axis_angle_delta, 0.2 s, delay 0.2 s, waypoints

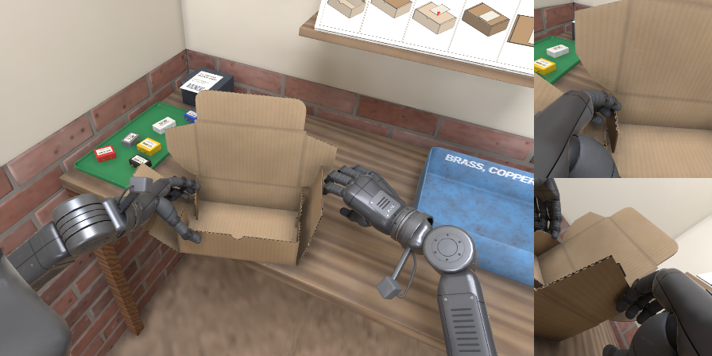R 639 -130 110, 53 52 -67, 11 74 67, 40, tips 15 19 124, 21 74 126, 4 74 126, -13 75 122, -28 77 109. L 539 122 64, 41 -60 -69, -86 -51 -6, 96, tips 16 14 121, 24 -111 121, 4 -113 121, -12 -109 120, -28 -106 101. Base. Camera 124 -168 614, 69 24 -68, 37 -93 4

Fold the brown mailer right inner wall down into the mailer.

right position: -0.8 5.1 -0.8; rotation: 0.30 -0.73 0.62 9.8; gripper: 4.0; thumb: 0.0 0.0 0.0; index: 0.0 0.0 -0.1; ring: 0.0 0.0 0.0; little: 0.0 0.0 0.0
left position: 0.1 0.0 -0.6; rotation: -0.28 0.93 -0.24 1.4; gripper: 9.1; thumb: -0.1 -0.8 0.2; index: -0.3 0.4 0.1; middle: 0.0 0.2 0.1; ring: 0.0 0.0 0.0; little: 0.0 0.0 0.0
base: 0.0 0.0 0.0
